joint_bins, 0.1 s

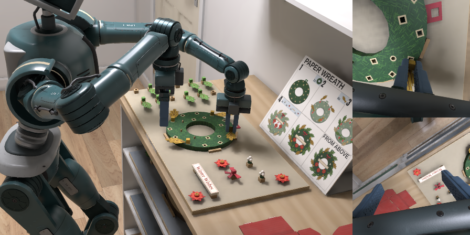R joints 127 57 -97 114 -62 103 -120, 363 -235 1150, 0 0 -100, 0 100 0, 110. L joints 90 13 -102 57 96 -80 -52, 585 94 905, 0 1 -100, 100 -9 0, 12. Torso joints 397. Base. Camera 373 -1370 1778, 2 87 -50, 100 0 3

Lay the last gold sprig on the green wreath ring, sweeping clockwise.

128 128 128 128 128 128 128 255 128 129 128 129 128 129 129 28 128 128 128 128
